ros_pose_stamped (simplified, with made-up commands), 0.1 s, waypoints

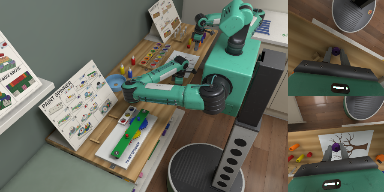R 326 -452 125, 0 0 -100, -9 100 0, 27. L 324 -88 19, 0 0 -100, -30 95 0, 28. Base. Camera 0 1052 1050, 33 -66 -68, -90 -44 0
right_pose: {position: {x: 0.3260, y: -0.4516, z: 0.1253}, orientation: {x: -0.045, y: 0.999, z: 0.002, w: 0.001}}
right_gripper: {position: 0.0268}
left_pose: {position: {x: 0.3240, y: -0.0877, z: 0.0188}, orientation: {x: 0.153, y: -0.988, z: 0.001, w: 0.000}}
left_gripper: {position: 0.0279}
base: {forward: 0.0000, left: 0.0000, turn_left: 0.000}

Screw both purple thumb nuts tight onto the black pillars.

right_pose: {position: {x: 0.3578, y: -0.3802, z: 0.1253}, orientation: {x: -0.106, y: 0.994, z: 0.002, w: -0.001}}
right_gripper: {position: 0.0000}
left_pose: {position: {x: 0.3286, y: -0.0744, z: 0.0888}, orientation: {x: 0.152, y: -0.988, z: 0.002, w: 0.000}}
left_gripper: {position: 0.0000}
base: {forward: 0.0000, left: -0.0010, turn_left: 0.000}
